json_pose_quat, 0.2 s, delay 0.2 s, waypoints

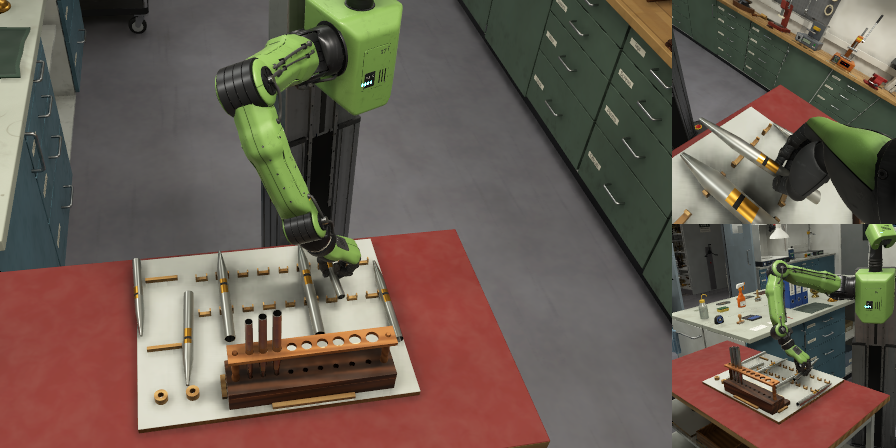R 392 -285 978, -16 -5 -99, 26 96 -9, 12, tips 15 32 124, 23 59 125, 6 59 125, -9 36 63. Base. Camera 1262 -987 2167, -57 46 -68, 58 81 6
{"arm": {"position": [0.392, -0.285, 0.978], "rotation": [0.075, -0.134, -0.987, 0.034], "gripper": 0.012, "thumb": [0.015, 0.032, 0.124], "index": [0.023, 0.059, 0.125], "middle": [0.006, 0.059, 0.125], "ring": [-0.009, 0.036, 0.063]}, "base": [0.000, 0.000, 0.000]}

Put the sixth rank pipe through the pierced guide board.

{"arm": {"position": [0.393, -0.285, 0.995], "rotation": [0.072, -0.138, -0.987, 0.038], "gripper": 0.000, "thumb": [0.018, 0.056, 0.115], "index": [0.022, 0.047, 0.121], "middle": [0.005, 0.048, 0.120]}}
